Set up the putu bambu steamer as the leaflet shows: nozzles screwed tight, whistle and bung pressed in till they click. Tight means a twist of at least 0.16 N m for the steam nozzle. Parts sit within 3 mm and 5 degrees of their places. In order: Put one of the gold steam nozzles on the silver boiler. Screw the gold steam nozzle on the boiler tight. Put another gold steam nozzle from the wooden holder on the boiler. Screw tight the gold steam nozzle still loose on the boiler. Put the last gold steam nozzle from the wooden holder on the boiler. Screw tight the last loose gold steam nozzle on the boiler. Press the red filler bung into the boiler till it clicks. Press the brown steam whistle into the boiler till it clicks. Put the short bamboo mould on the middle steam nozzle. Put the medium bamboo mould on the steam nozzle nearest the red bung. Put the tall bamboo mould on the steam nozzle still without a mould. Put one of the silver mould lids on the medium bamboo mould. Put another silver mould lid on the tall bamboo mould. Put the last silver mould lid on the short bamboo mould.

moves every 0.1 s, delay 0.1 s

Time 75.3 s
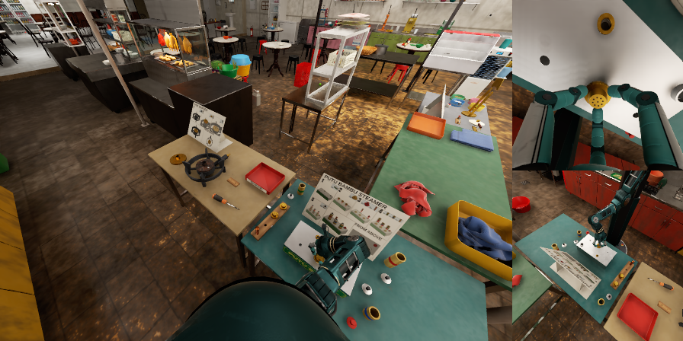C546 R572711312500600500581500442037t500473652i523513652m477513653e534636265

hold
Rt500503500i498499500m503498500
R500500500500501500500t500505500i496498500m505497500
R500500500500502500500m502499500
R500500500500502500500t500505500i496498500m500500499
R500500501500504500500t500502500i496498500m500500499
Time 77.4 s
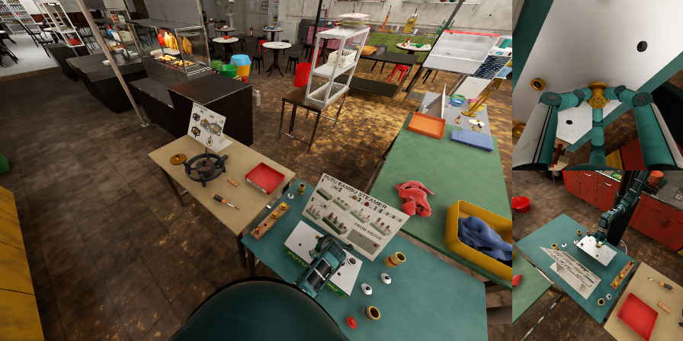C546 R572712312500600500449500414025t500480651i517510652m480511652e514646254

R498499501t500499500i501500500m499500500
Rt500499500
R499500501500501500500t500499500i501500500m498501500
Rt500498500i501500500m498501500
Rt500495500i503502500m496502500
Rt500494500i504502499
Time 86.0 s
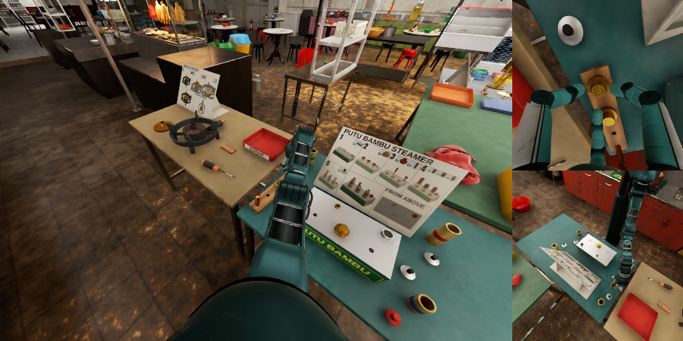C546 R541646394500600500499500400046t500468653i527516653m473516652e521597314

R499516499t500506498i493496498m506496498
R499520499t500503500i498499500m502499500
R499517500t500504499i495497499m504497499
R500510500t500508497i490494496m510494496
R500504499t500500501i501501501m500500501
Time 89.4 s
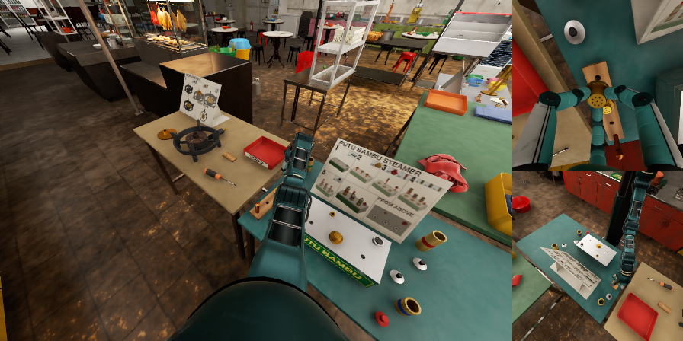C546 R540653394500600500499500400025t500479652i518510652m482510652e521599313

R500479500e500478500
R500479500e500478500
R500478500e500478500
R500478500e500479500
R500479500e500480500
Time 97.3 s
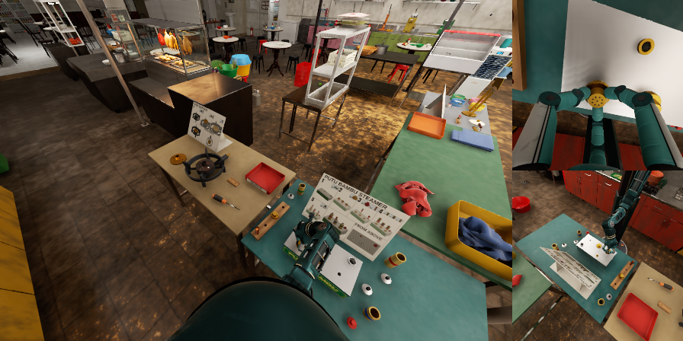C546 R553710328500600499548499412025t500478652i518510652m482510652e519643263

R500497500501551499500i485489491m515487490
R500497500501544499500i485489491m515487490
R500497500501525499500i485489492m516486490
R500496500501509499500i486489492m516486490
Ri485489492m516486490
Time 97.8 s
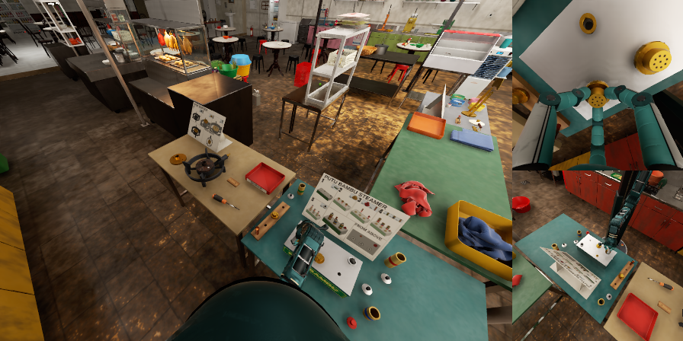C546 R553710328500600500471500404025t500479652i518510652m482510652e510646257

Ri485489491m515486490
R500499499i485489491m516486490
Ri485489491m516486490
Ri485489491m516486490
Ri486489492m515486490
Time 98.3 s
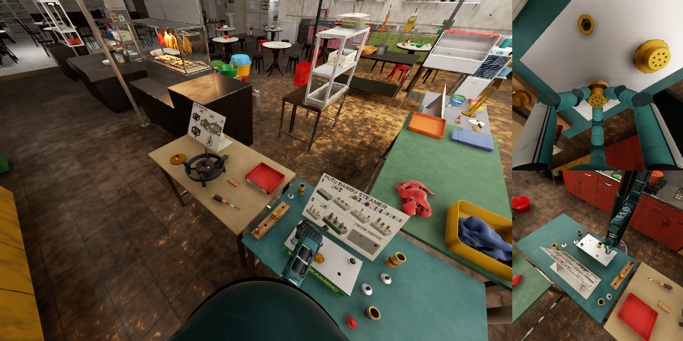C546 R553710328500600501470501405025t500478652i518510652m482510652e510646256

R500499500i486489492m515486490
Ri486489492m515486490
Ri485489491m515486490
Ri485489491m515486490
Ri485489491m515486490
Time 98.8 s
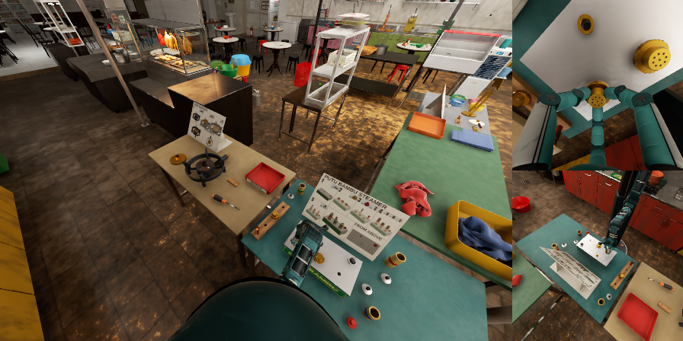C546 R553710328500600501470501405025t500479652i518510652m482510652e510646256

Ri486489492m515486490
Ri486489492m515486490
Ri486489492m515486490
Rt500514494i486489492m515488491
R500499500500499500500t500507497i493495497m507493496
R500497500500498500500t500499500i500500501m500500501
R500497500498485501500i501500500m499500500
R500498501495465501500t500499500i501501500m499501500
R499500503492451500500t500498500i501501499m498501499
R498502504488446497500t500497499i502501499m497502499
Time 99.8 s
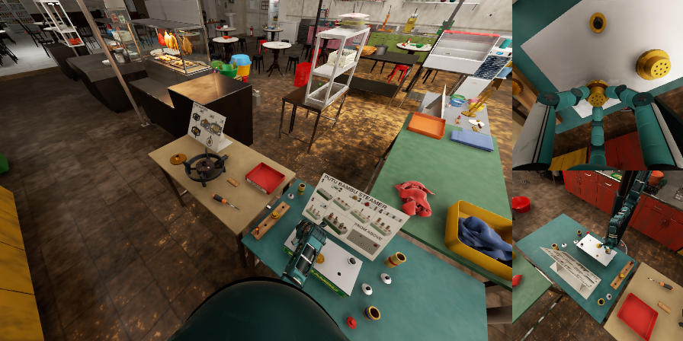C546 R553709328500600497494497400029t500476652i520511653m480511653e513645259

R496502504485445494500t500495500i506503499m495503500
R494502503484445490500
R493502501489445490500
R495500497495444495500
R498499494498444499500
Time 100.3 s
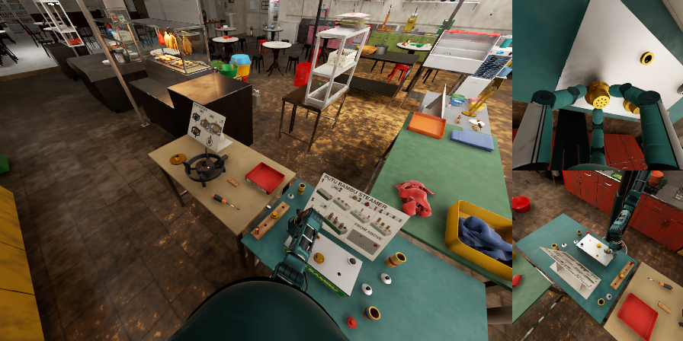C546 R551711329525596483578470445041t500472652i525515652m476514652e517640272

R500500494500445500500
R501500495500445500500
R502500496500445500500
R502501496499445500500
R503500497499445500500
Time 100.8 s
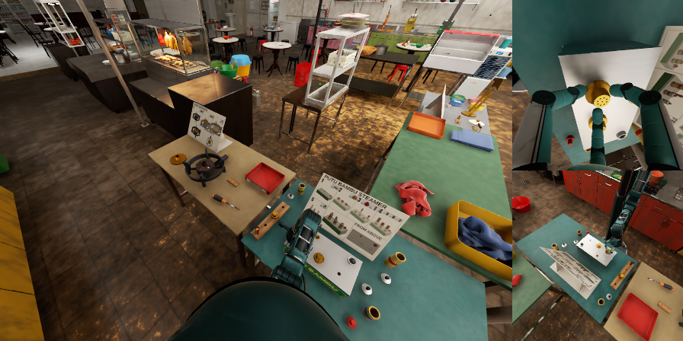C546 R551710327529595513587469538041t500471652i526515652m475514652e516641270

R504499497500445500500
R505499498500445500500
R505500499499444500500
R504500500499444500500
R504500501500445500500
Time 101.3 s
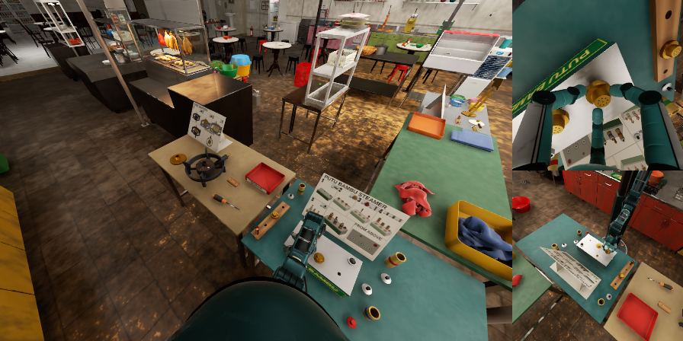C546 R553710326504595531512469594041t500471652i526515652m475514652e517641270

R504500502500445500500
R504500503500444499500
R504500503500444499500
R503500504500445500500
R501500505500445500500
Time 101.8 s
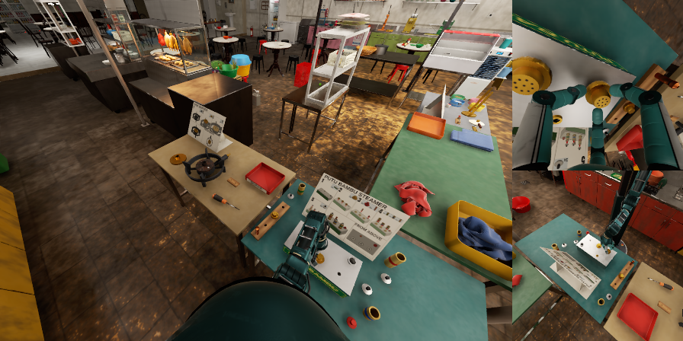C546 R554710327476595519425469559041t500471652i526515652m475514652e519640272

R500500505500445499500
R500500505501445499500
R499500505501445500500
R498499504500445500500
R498499503500457499500
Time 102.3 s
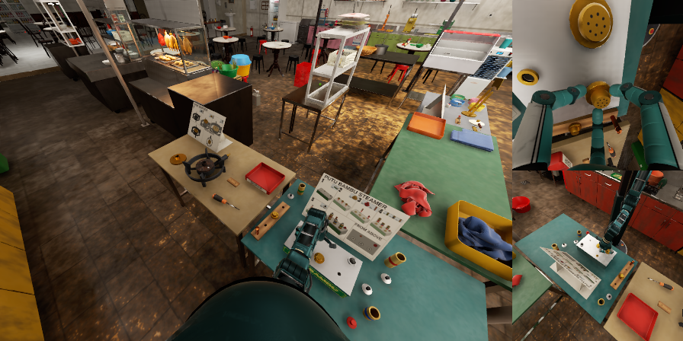C546 R555710329471595489411469467041t500471652i526515652m475514652e521638275

R499500502501479499500
R500500500501494500500
R500500499
hold
R500500500500501500500t500504500i497498500m504498500
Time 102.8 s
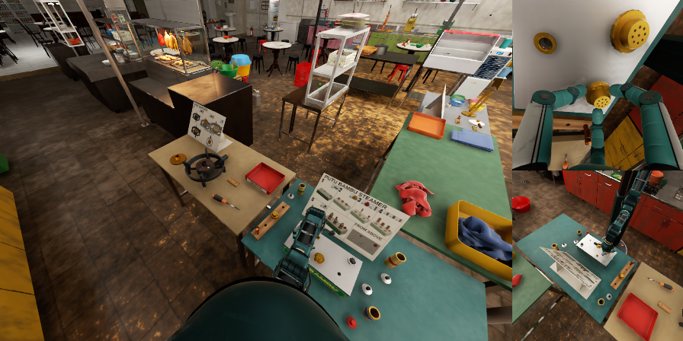C546 R554710329478595479431470435041t500471652i526515652m475514652e520638275

R500500500500502500500
R500500500500503500500t500504500m504498500
R500500499500504500500t500503500i497498500m503498500
R501500498499517500500t500499500i497498501m499500500
R502500496499538501500t500501500i499500501m501500500
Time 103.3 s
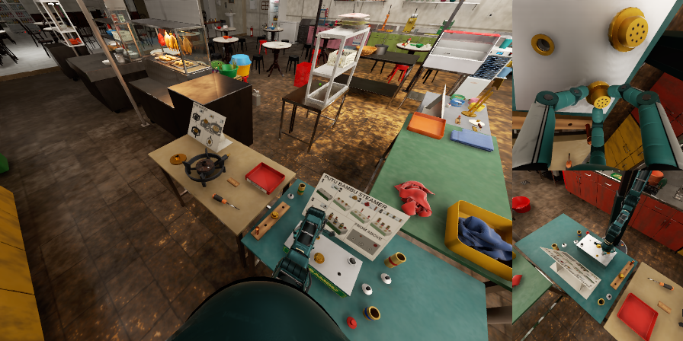C546 R554710329477595480428470438034t500475652i523513652m478513653e520638275

R502501494500553500500t500504499i497498499m506497498
R501501494500559500500t500509497i493496496m510494496
R499500494500560500500t500510496i489494494m514492494
R498500494500560500500
R497500495499559500500
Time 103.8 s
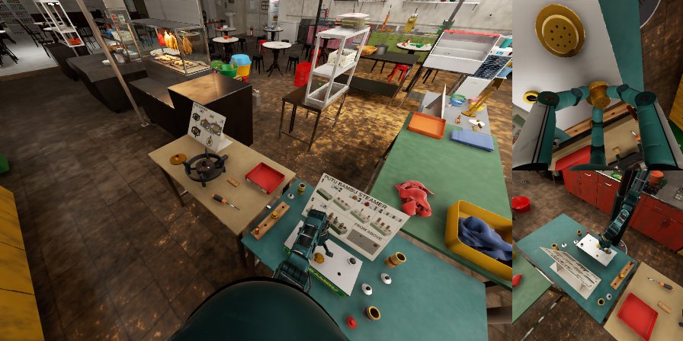C546 R555710327470595507407469519031t500477652i521512652m479512652e520639272

R496500496499559501500
R495500497500559501500
R494501498500559501500
R494501499500559501500
R494501501500559501500
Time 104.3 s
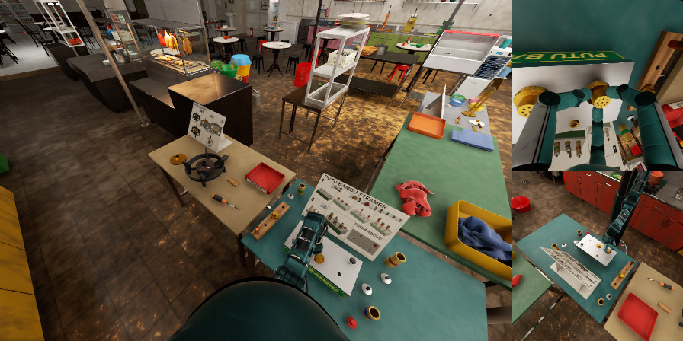C546 R553710326492595530475469592028t500481650i521512651m479512652e518641270

R494501502500559501500
R495501503500559500500
R496501504501560500500
R497501505501560500500
R499501506501559501500
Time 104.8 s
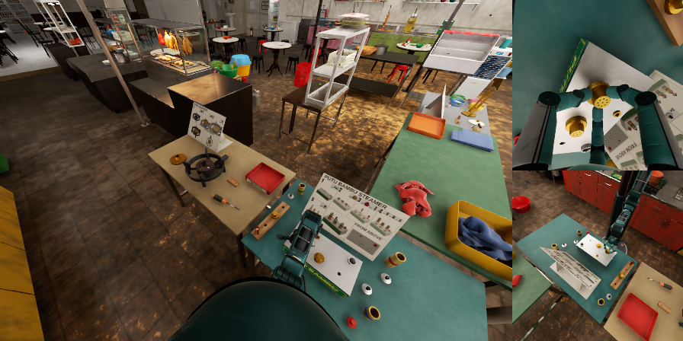C546 R551710327524595520570469565028t500481650i521512652m479512652e516641270

R500501506501559501500
R501501506501560500500
R503501506501560499500
R504501505501560499500
R505501504501560499500
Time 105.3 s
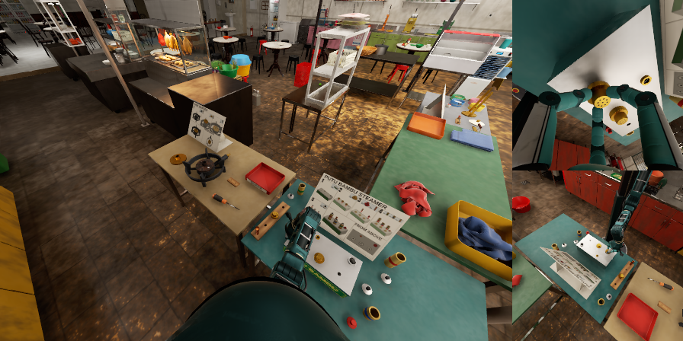C546 R551711329529595488589469467028t500481650i521512652m480512652e517639273

R506501503501560499500
R507501502500560499500
R507501500500559499500
R507501499500559499500
R506501498500547499500
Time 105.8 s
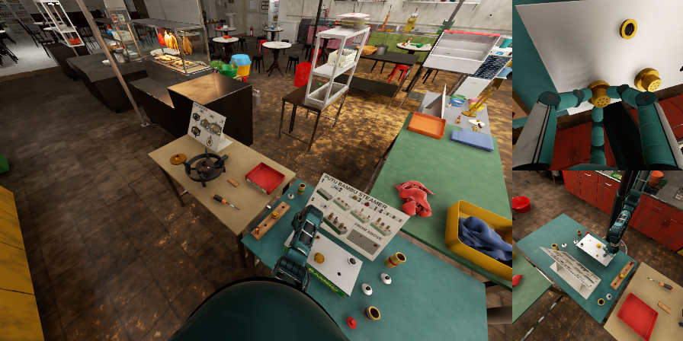C546 R552710330502595469512469406028t500481650i521512651m480512652e520638276

R503501498500524498500
hold
hold
hold
R501501499499499500500t500502500i495497498m506497498
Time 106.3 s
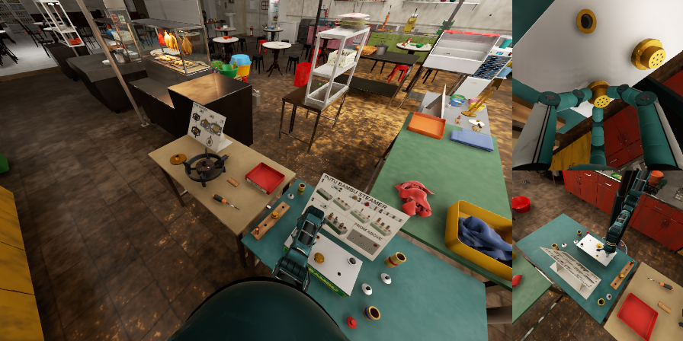C546 R553710330490595471471470409027t500481650i521512651m480511652e520638275

R500501499499497500500t500499500i499500500m501500500
R500501499500491500500i501500500m499500500
R499501499500483500500t500498500i501501500m499501500
R497501499499466500500t500497501i502501500m498501500
R495501498499450499500t500496501i502501500m498501500
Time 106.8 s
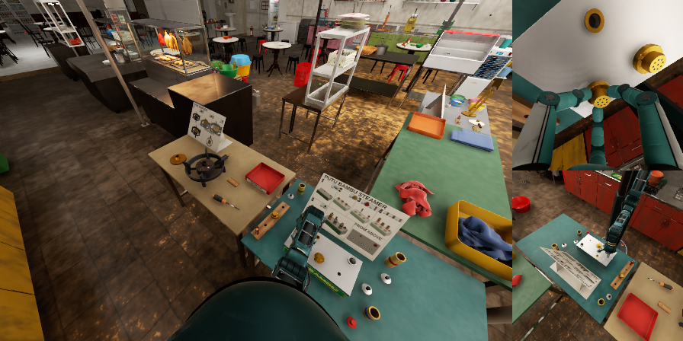C546 R553710330494595470483470406030t500480650i522513652m478512653e520638276

R495501498500442500500t500496501
R495501497500441500500t500496501i500500499
R496501496500440500500t500497500
R496501495500441501500
R498500495500441501500
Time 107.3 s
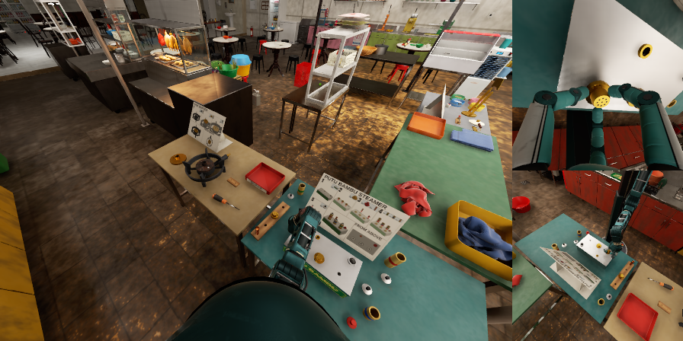C546 R551711329523595479570469436036t500475651i523514651m477513653e518639273

R499500495500442500500i500500501
R501500495500442500500t500501500
R502500495499441500500t500502500
R502500496499441500500
R503500496499441500500
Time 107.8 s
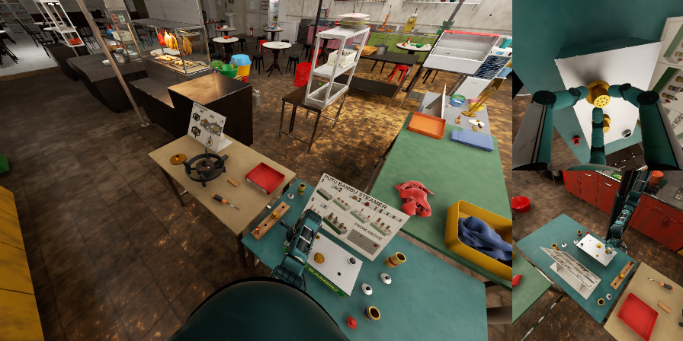C546 R551711327529595511589469532036t500475650i524514652m477514653e517641270

R504500497500442500500
R505500498500442500500
R505500499500441500500
R505500500500441499500
R505500501500441499500
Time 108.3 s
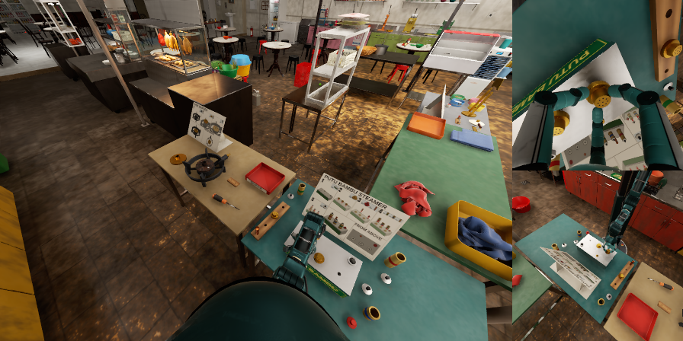C546 R553711326504595531513469594035t500476650i524514652m477514653e517641270

R504500502499441500500
R504500504500441500500
R504500505500442499500
R503500505500442499500
R501500505500441500500
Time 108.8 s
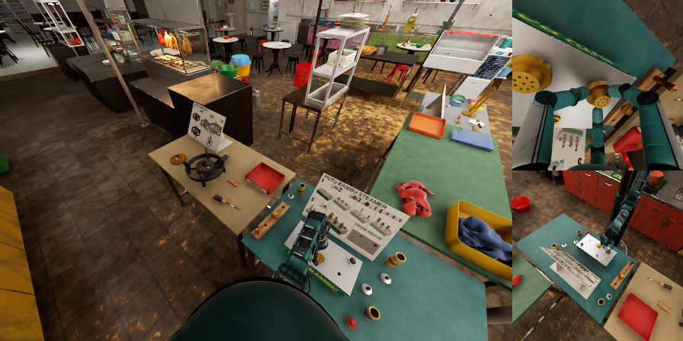C546 R555711327475595518423469555035t500476650i524514652m477514653e520639272

R500500505501441500500
R499500505501442499500
R498500505500442499500
R497500504500445500500
R498500503501465500500
